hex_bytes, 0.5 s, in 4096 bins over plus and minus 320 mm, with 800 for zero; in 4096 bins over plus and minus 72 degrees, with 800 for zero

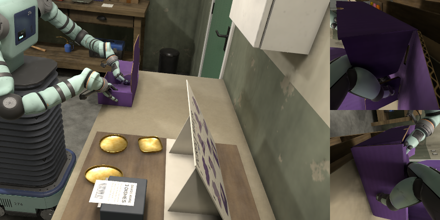R -159 620 1054, 59 81 6, -2 -6 100, 3, tips 13 37 102, 17 53 104, 3 53 104. L -139 633 1272, 72 69 9, -7 -6 100, 0, tips 11 -31 105, 17 -41 105, 3 -42 105. Base. Camera 657, 5 53 85, 99 -10 0

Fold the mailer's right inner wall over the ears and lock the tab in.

8237F982A7D57597F4FFF7EC79184680584C82280381D80F8008027FD800800800FFF800800800800800800800800800800800800
